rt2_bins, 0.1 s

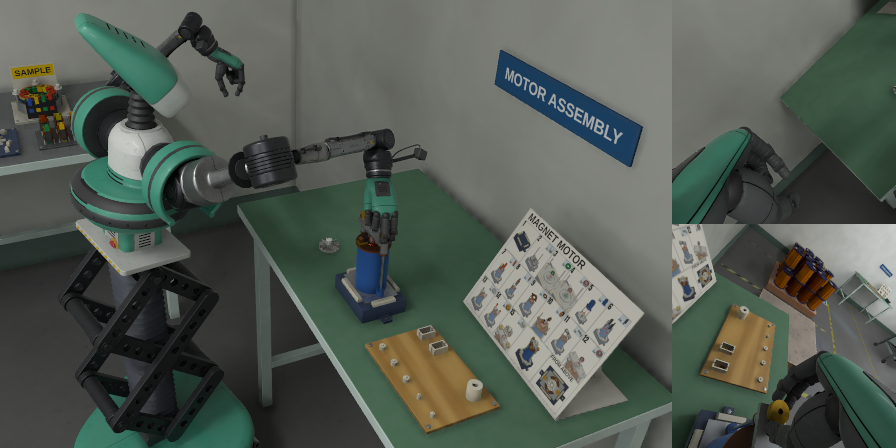R 372 -529 232, -1 0 -100, -54 -84 0, 18, tips 15 26 124, 23 60 125, 6 58 124, -10 41 57, -22 41 52. L 411 185 338, -1 0 -100, -91 42 1, 8, tips 15 -31 124, 15 -63 126, 7 -44 74, -10 -40 66, -22 -39 59. Base. Camera -631 -1512 1161, 55 64 -54, 77 -64 3

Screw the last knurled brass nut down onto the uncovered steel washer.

0 128 128 128 129 128 85 248 128 128 128 128 128 128 128 128 128 128 128 128 128 128 128 128 128 128 128 128 128 236 128 128 128 128 128 128 128 128 128 128 128 128 128 128 128 128 128 128
